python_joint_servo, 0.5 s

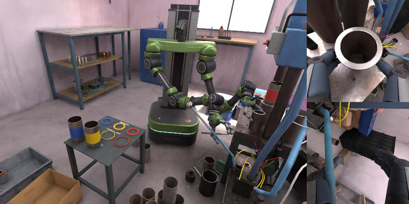R joints -44 50 68 -28 -94 8, 723 246 527, 91 25 -33, 19 44 87, 80, tips 0 -49 146, 12 48 147, -12 47 147. L joints 42 22 130 53 -103 91, 549 482 561, 70 34 -62, 44 -90 0, 61, tips 0 39 145, 12 -40 147, -12 -39 147. Torso joints 10. Base. Camera 1541 -83 1119, -89 -7 -45, -10 99 4
right.servo_j([-0.776, 0.868, 1.191, -0.492, -1.645, 0.139])
right.gripper.move(0.080)
right.move_thumb(0.000, -0.049, 0.146)
right.move_index(0.012, 0.048, 0.147)
right.move_middle(-0.012, 0.047, 0.147)
left.servo_j([0.727, 0.387, 2.263, 0.931, -1.802, 1.591])
left.gripper.move(0.061)
left.move_thumb(0.000, 0.039, 0.145)
left.move_index(0.012, -0.040, 0.147)
left.move_middle(-0.012, -0.039, 0.147)
torso.move(0.010)
base.move(0.000, 0.000, 0.000)

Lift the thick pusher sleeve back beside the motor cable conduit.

right.servo_j([-0.780, 0.889, 1.167, -0.489, -1.639, 0.159])
right.gripper.move(0.065)
right.move_thumb(0.000, -0.038, 0.147)
right.move_index(0.012, 0.047, 0.147)
left.servo_j([0.729, 0.357, 2.259, 0.926, -1.780, 1.560])
left.move_thumb(0.000, 0.041, 0.145)
left.move_index(0.012, -0.042, 0.147)
left.move_middle(-0.012, -0.041, 0.147)
